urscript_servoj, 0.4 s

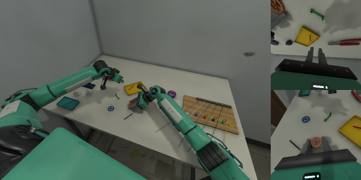R joints 49 -10 -61 59 -100 66 -62, 540 285 836, -26 71 -65, 94 34 0, 41. L joints 28 63 -30 108 -126 62 -159, 632 413 927, 60 -12 -79, 20 98 0, 18. Torso joints 654. Camera 128 41 1448, 63 32 -70, 46 -89 0
servoj([0.8550, -0.1714, -1.0582, 1.0284, -1.7536, 1.1584, -1.0871]) # right
rq_move(161) # right
servoj([0.4891, 1.0946, -0.5275, 1.8822, -2.1936, 1.0846, -2.7805]) # left
rq_move(214) # left
set_torso([0.654])

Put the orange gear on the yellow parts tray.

servoj([0.8994, -0.1651, -1.0468, 1.0709, -1.8063, 1.1090, -0.9128]) # right
rq_move(252) # right
